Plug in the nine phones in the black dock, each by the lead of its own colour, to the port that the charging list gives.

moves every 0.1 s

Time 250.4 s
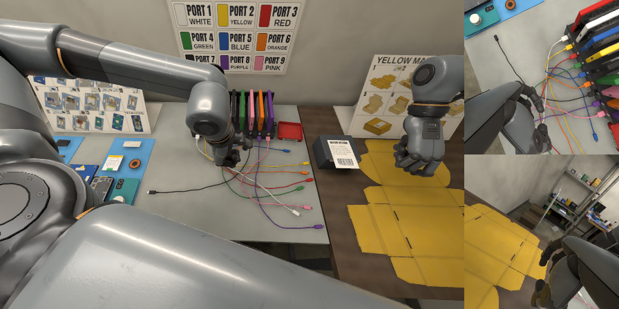C557 R616603309508600499489500401013t517526608i526567609m506544575r487540567e615518258 L509604319575563520563423507010t517472607i526435609m506456575r487460567e408531317 E518558

L500500500
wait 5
Li500500501
Lt500503504i500494507m500500507
Lt499516514i501480515m500493526
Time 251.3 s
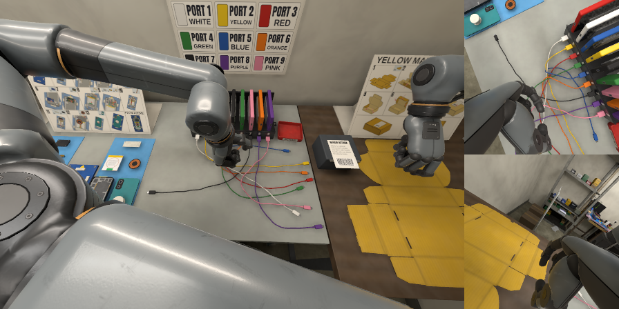C557 R616603309508600499489500401013t517526608i526567609m506544575r487540567e615518258 L508605319575563521563423507011t517473608i526434612m506457576r487460567e408531316 E518558

Lt499531515i503466513m500468544
Lt500531510i503470506m500445540
Lt501524502i502480499m500450522
Lm500467505
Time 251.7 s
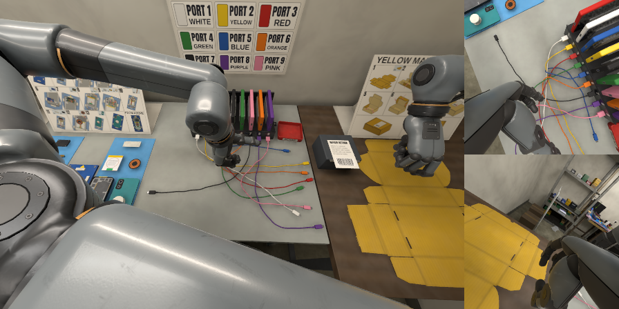C557 R616603309508600499489500401013t517526608i526567609m506544575r487540567e615518258 L508605319575563521563423507088t517507623i529397624m506408625r487460567e408531316 E518558

L500500500t500506498m500485499
Lm500493499
hold
Lt500501500
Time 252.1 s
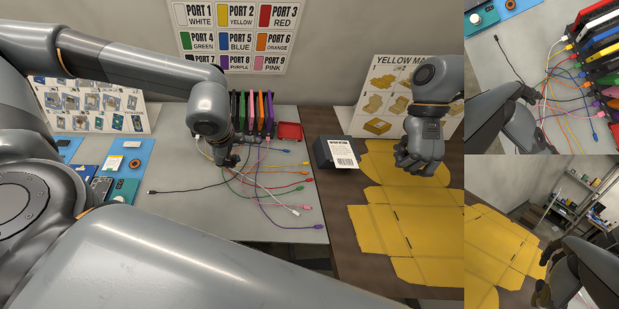C557 R616603309508600499489500401013t517526608i526567609m506544575r487540567e615518258 L509605319575563521563423507096t517513622i529394623m506393624r487460567e408531317 E518558

hold
hold
hold
R496495503 Lt500495501i499505501m500506500
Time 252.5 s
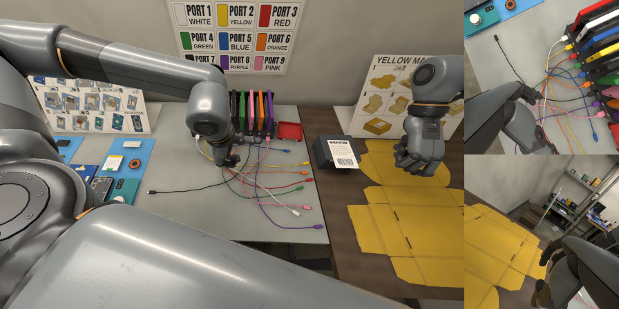C557 R616603309508600499489500401013t517526608i526567609m506544575r487540567e615518258 L509605319575563521563423507096t517513622i529394623m506393624r487460567e408531317 E518558

R489490507 Lt500489502i499511501m500512500
R476494516500502501500 Lt500490501i499512501m500513500
R464503523500504502500 Lt500488500i499512500m500512500
R457512528500506504500 Lt500488500i499512500m500512500
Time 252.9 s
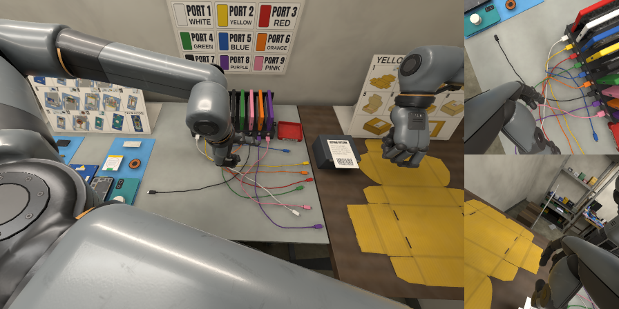C557 R609601314507600499487500401013t517526608i526567609m506544575r487540567e611519265 L508605320575563521563423507080t517502624i528406625m506405624r487460567e408531317 E518558

R454518530501508506500 Lt500487500i499512500m500512500
R454521530501510507500e483519529 Lt500486500i499512500m500512500
R455522529502510507500 Lt500487500i499512500m500512500
R454522529502510506500 Lt500489500i499512500m500512500
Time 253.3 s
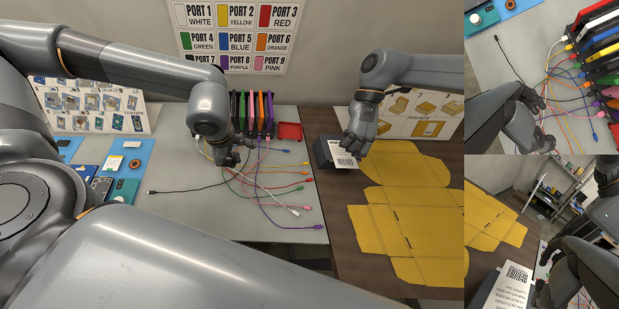C557 R589609327499600499475499403013t517526608i526567609m506544575r487540567e604528277 L508605319575563521563423507049t517486624i526421625m506421624r487460567e408531316 E518558

R453523529501510506500 Lt500491500i499512500m500512500
R454524529501510507500 Lt500491500i499506500m500511500
R456526529502510507500 Lt500491500i499506500m500505500
R458528527502509506500 Lt500501500i500502500m500501500
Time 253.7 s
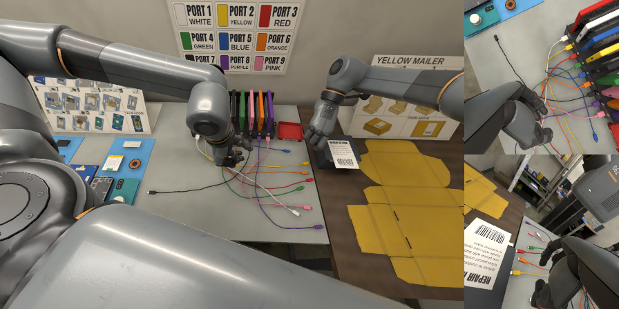C557 R569619339490600500461496408013t517526608i526567609m506544575r487540567e594541287 L509605319575563521563423507024t517474624i525434625m506435625r487460567e408531316 E518558

R461530525502508505500 Lt500495499i499507499m500504499r500500499
R469530520502505503500 Lt500497500i500502500m500502500r500500501
R480528514501503502500 Lt500494499i500503499m500502499r500500499
R490522507 Lt499500500i500498500m500499500r500500501
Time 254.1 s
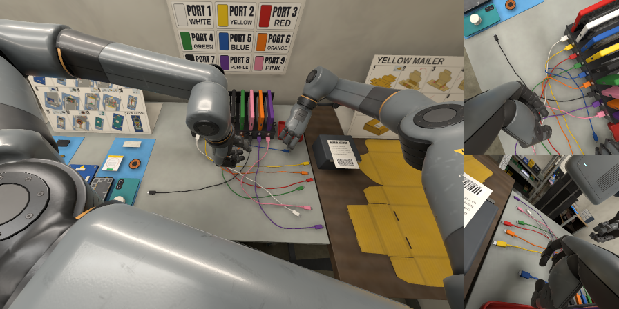C557 R553633349484599502452494413013t517526608i526567609m506544575r487540567e581556293 L509605319575563521563423507015t517469623i525439624m506438624r487460567e408531316 E518558

R496515503 Lt499500500
R500507501 Lt500501501
hold
hold
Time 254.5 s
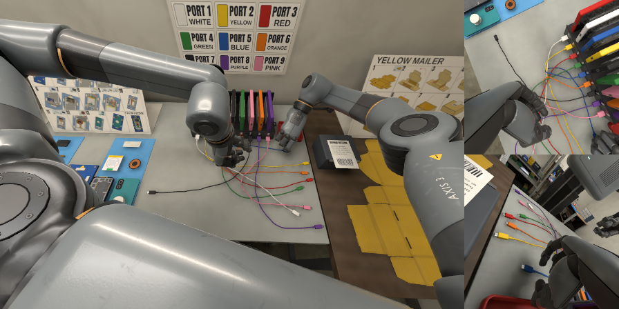C557 R552637350484599503452494413013t517526608i526567609m506544575r487540567e579560294 L509605319575563521563423507016t517470624i525437624m506437624r487460567e408531317 E518558

R500500500
Rt500503500i500497500
R502501498t500502499i500498499m500500499
R503503495501500500500t500505498i499495497m500500497r500500498
R505507491501501499500t500499500i500499500m500499500r500500499
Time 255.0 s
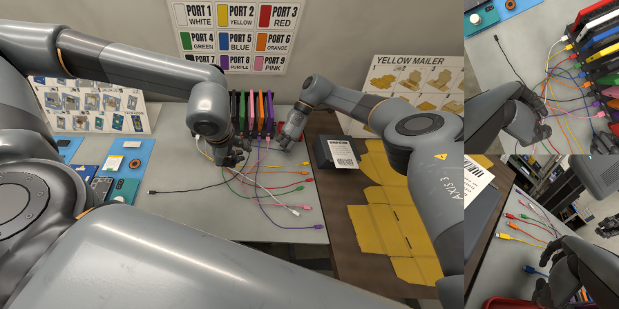C557 R552638349484599504452495413009t517529607i526564608m506544574r487540566e581559293 L509605319575563521563423507016t517470624i525437624m506437624r487460567e408531316 E518558

R507511490t500502499i499496499m500500499r500500499
R506513492t501506498i500494498m500500497r500500497
R503514496t500499500i500500501m500500501r500500501
R500511498t499498502i500503502
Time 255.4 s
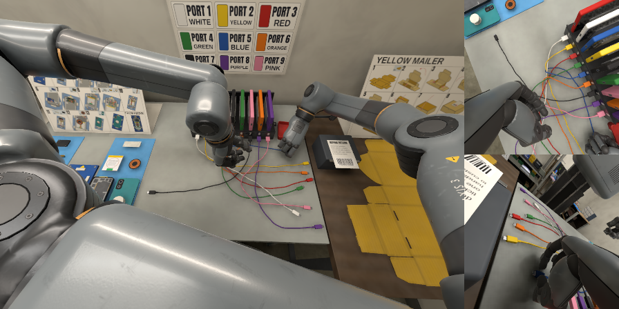C557 R554643346485599504451496413003t518532606i525559607m506544572r487540564e584560292 L508605319575563521563423507016t517470624i525437624m506437624r487460567e408531317 E518558

R499506500t499497502m500500503
R500502500
Ri500501500
Rt500503500i500497500
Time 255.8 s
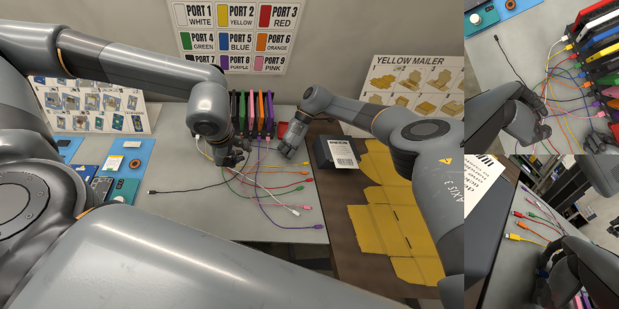C557 R554644346485599504451496413007t517529607i525563609m506544575r487540567e583561292 L509605319575563521563423507016t517470624i525437624m506437624r487460567e408531317 E518558

R500501500t500505500i499495500
hold
Ri499495500
Rt500498500i500499500
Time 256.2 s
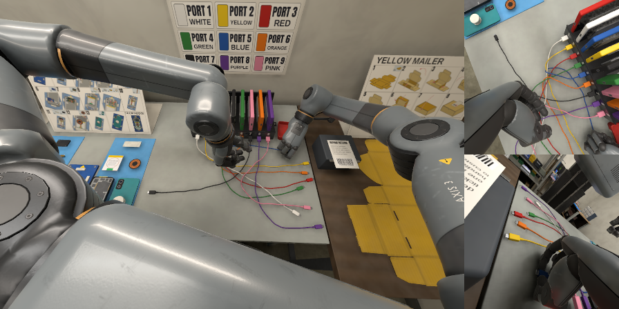C557 R554644346485599504451496413001t517533608i525558609m506544575r487540567e583561292 L509605319575563521563423507016t517470624i525437624m506437624r487460567e408531317 E518558

Rt501502498i500497498m500500499r500500499
Rt502506497i500494496m500500497r500500497
Rt502509496i500492495
Rm500500497r500500497
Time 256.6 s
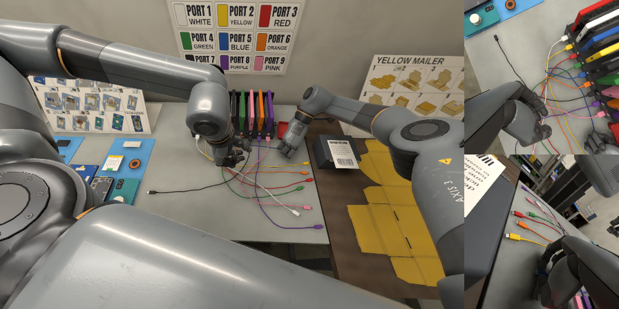C557 R554645346485599504451496413000t518534606i525557608m506544572r487540564e583561292 L509605319575563521563423507016t517470624i525437624m506437624r487460567e408531317 E518558

Rt501509497i499491496m500500497r500500497
Rm500500497r500500497
Ri499490495m500500497r500500497
Rt501510496m500500497r500500497
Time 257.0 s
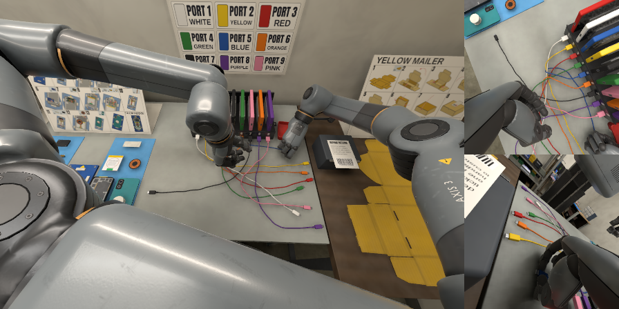C557 R554644346485599504451496413000t517534607i525557609m506544568r487540560e583561292 L509605319575563521563423507016t517470624i525437624m506437624r487460567e408531317 E518558

hold
R500498500m500500497r500501498
R500495500
R499490499e505489500
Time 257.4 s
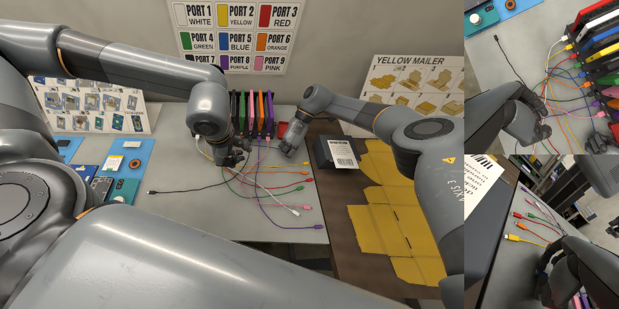C557 R554643346485599504451496413000t517534607i525557609m506544565r487541558e583560291 L509605319575563521563423507016t517470624i525437624m506437624r487460567e408531316 E518558

R499485498t502509497m500501498r500501499e507484500
R499481498501497502500e508482498
R498481497503492503500i499491495r500501499
R497482495505486505500t502508496
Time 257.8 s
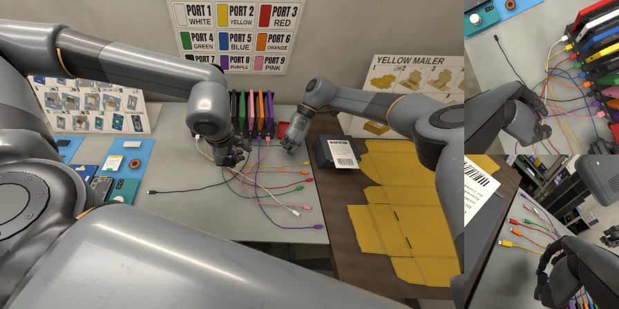C557 R553635345481598506458498409000t517535607i525557609m506545564r486542557e587553291 L509605319575563521563423507016t517470624i525437624m506437624r487460567e408531316 E518558

R496482494507482507500
R495482493508479508500
R495483492509478507500
R494483491509478507500
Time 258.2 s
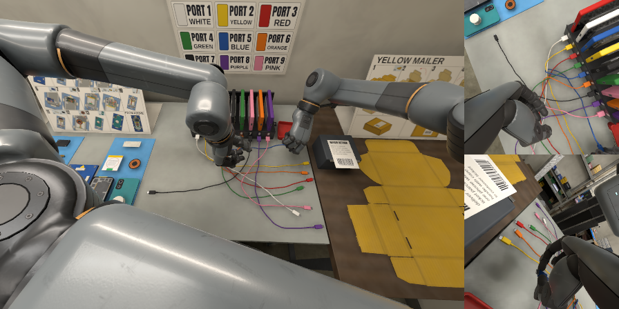C557 R551629342469595510484506401000t517534607i525557609m506545564r486542557e591545289 L509605319575563521563423507016t517470624i525437624m506437624r487460567e408531316 E518558

R493485490508479508500
R492486490508479508500
R491487489508478508500
R491488489508478508500
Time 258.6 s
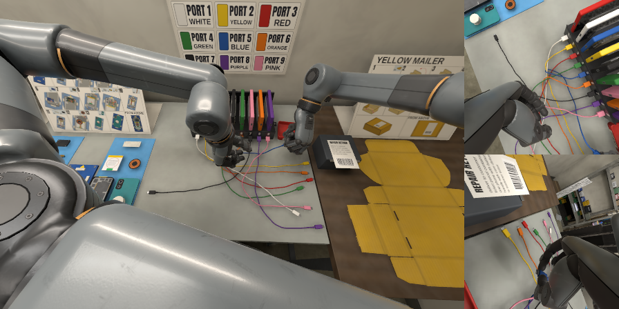C557 R547621337453588510519520404000t517534607i525557609m506545564r486542557e596539286 L509605319575563521563423507016t517470624i525437624m506437624r487460567e408531316 E518558

R491489489508478507500
R490490488508479507500
R489490488508479508500e507490493
R489491488509478508500e507491493
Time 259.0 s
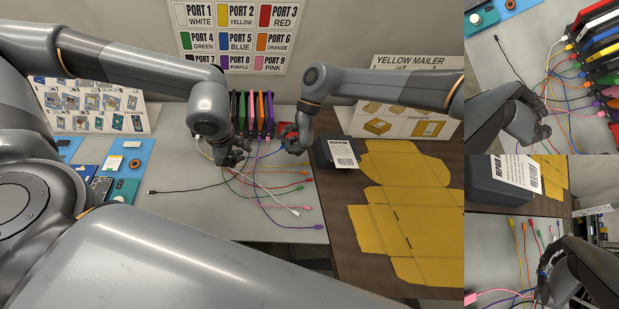C557 R542617332441581504545536418000t517534607i525557609m506545564r486542557e599535283 L509605319575563521563423507016t517470624i525437624m506437624r487460567e408531316 E518558

R489492488509478508500e507493493
R489492488508479508500e507494493
R488493488508479508500e505493494
R487494488508478507500e505497495
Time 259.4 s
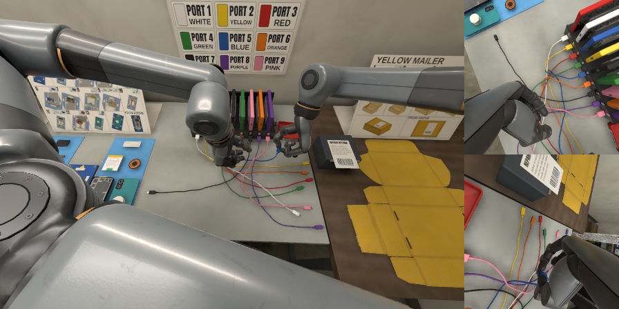C557 R536614327433573493563552442000t517534607i525557609m506545564r486542557e602531280 L508605319575563521563423507016t517470624i525437624m506437624r487460567e408531317 E518558

R486494489509478507500e504499496
R484495491509479508500e503499497
R483496493508479508500 L501500500501501501500
R482498495507481507500 L502500500
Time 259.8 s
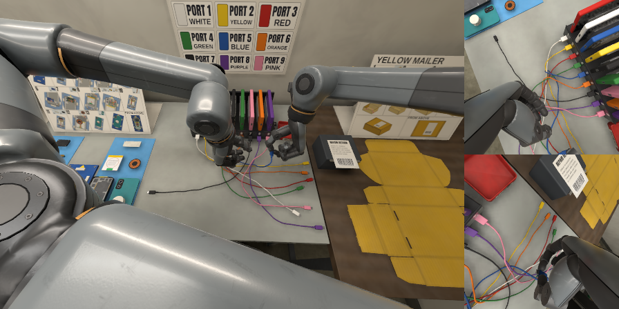C557 R529611323429567480570565471000t517534607i525557609m506545564r486542557e603531279 L509605319574564520564423506016t517470624i525437624m506437624r487460567e408531317 E518558

R481500499507484506500 L503501500501502501500
R481501502504490504500 L503501501502502502500e508497505
R482501505502495502500 L503501501502502502500
R486502506 L503501500502502501500
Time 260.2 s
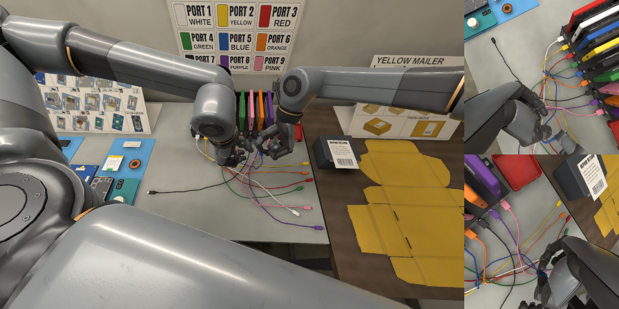C557 R521612324429565474570570485000t517534607i525557609m506545564r486542557e600533282 L510605320574565520566425502016t517470624i525437624m506437624r487460567e411531319 E518558

R489502506 L502501500502501501500
R493502504 L502500500501501501500
R496501503
hold
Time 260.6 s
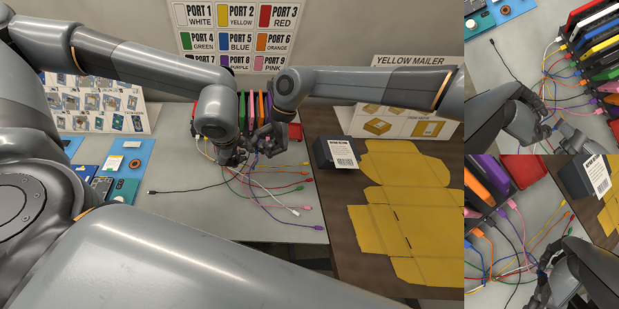C557 R519613325429565474570570484000t517534607i525557609m506545564r486542557e597534285 L511606320573565520567425501016t517470624i525437624m506437624r487460567e412531320 E518558

hold
R500500500
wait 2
L502501501501501501500
L505503503501503503500
L509506506501504503500
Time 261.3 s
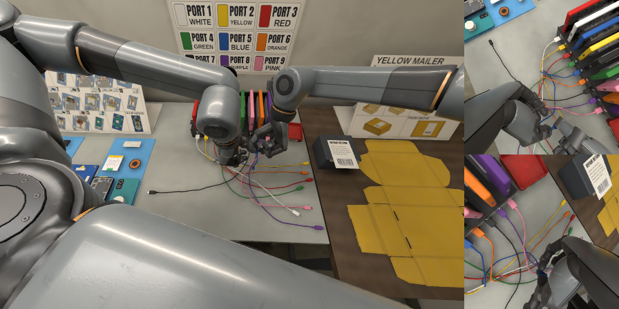C557 R519613325429565474570570484000t517534607i525557609m506545564r486542557e597534285 L512606320572566519568427499016t517470624i525437624m506437624r487460567e414531321 E518558

L513508507501504503500
L513508507
L510507506500501501500
L507505504
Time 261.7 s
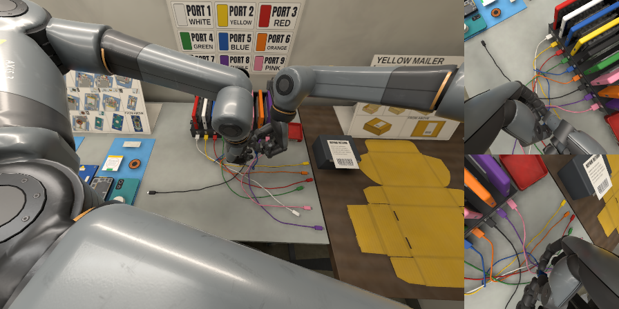C557 R519613325429565474570570484000t517534607i525557609m506545564r486542557e597534285 L517610323571569516570429495016t517470624i525437624m506437624r487460567e420533325 E518558

L504503502
Rt501508497i499490494
hold
L500500500t500496499i500502500m500502500
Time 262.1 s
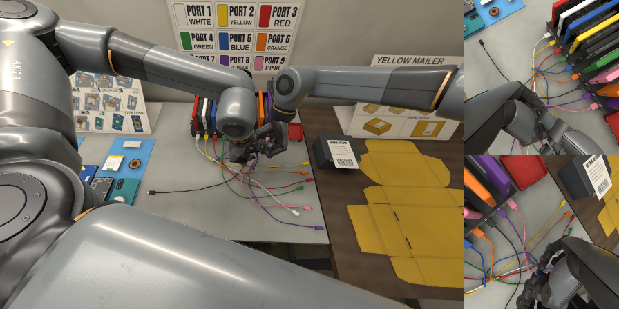C557 R519613325429565474570570484000t517534607i525557609m506545563r486542557e597534285 L518610324571569516570429495016t517469624i525437624m506437624r487460567e422534326 E518558

Lt500494499i500504500m500504500
Lt500494500i500504500
Lt500501500i500504500m500504500
L500500500i500505500m500504500
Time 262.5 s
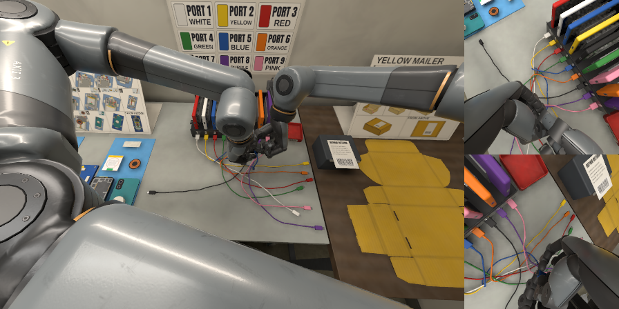C557 R519613325429565474570570484000t517534608i525556609m506545564r486542557e597534285 L518610324571569516570429495009t516467624i525441625m506442624r487460567e422534326 E518558

Li500499500m500504501
Li500499500m500504501
Lm500505500
Lt501496499i500503499m500501498r500500499
